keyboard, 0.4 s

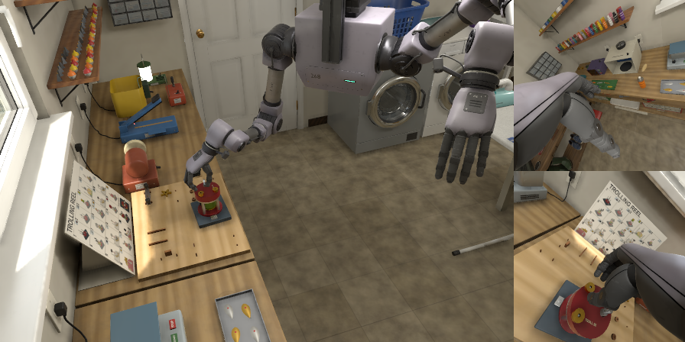R -274 940 1222, 0 100 0, -94 0 -34, 32, tips 16 23 125, 23 70 125, 5 71 126, -11 40 66, -27 38 59. L 347 492 682, 0 100 0, 48 0 88, 96, tips 15 12 123, 26 -105 124, 5 -106 125, -16 -106 122, -40 -102 103. Base. Camera 1127, -4 59 81, 100 7 0

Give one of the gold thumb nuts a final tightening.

R> d15 r14 w6 q16 x1 thumb -1 -1 0
